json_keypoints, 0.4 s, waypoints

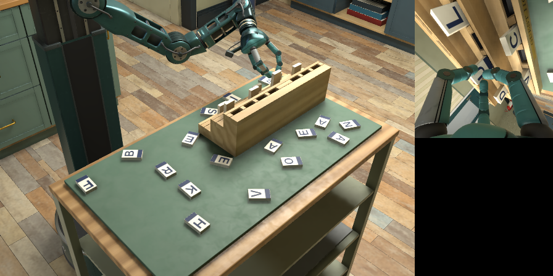R 452 432 994, 70 5 -71, -42 84 -35, 18, tips 0 -22 153, 5 3 146, -21 12 153. Base. Camera 1337 -547 1776, -60 49 -63, 63 78 0
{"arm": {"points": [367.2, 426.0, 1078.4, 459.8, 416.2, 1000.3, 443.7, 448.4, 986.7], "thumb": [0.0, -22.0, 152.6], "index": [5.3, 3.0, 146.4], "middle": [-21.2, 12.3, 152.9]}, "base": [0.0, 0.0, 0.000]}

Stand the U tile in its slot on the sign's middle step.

{"arm": {"points": [366.9, 427.0, 1063.6, 456.3, 422.5, 982.8, 446.4, 442.7, 974.4], "thumb": [0.0, -10.0, 147.6], "index": [5.2, 2.4, 146.2], "middle": [-6.2, 4.3, 145.9]}, "base": [-0.2, 0.0, 0.000]}
